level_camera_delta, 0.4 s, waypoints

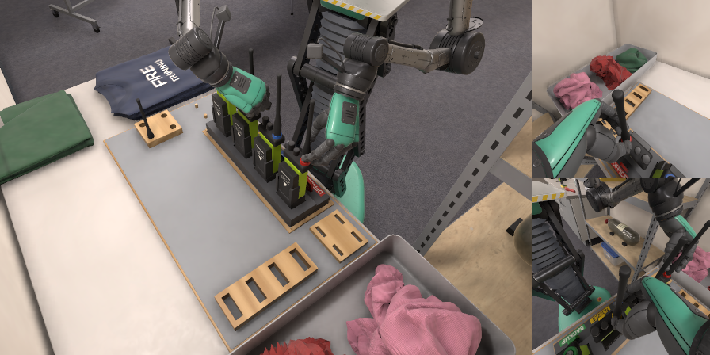R -33 553 663, 2 87 49, 93 17 -34, 14, tips 15 31 124, 24 60 125, 6 60 126, -10 40 66, -22 39 60. L 87 554 502, -48 87 9, -12 -17 98, 15, tips 14 -28 125, 23 -59 126, 6 -57 126, -10 -40 66, -21 -39 60. Base. Camera 786, 0 79 62, 100 0 0

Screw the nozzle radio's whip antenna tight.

R500500500500482501486t500507498i499497498m500498498r500500499l501500499 L498500502500488499485t502491498i500507499m500506498r500500499l500500500 B500500500
